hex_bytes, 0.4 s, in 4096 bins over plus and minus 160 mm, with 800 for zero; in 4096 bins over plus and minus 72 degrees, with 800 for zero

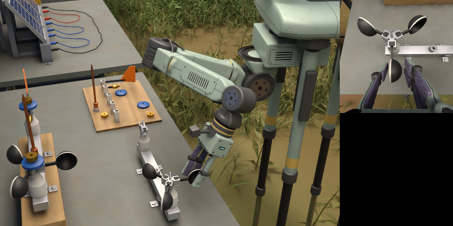R 61 750 931, -45 88 -16, -30 2 95, 40. Base. Camera 859, 0 51 86, 100 1 0

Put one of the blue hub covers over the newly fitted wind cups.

86880173A800800800AA4800800800
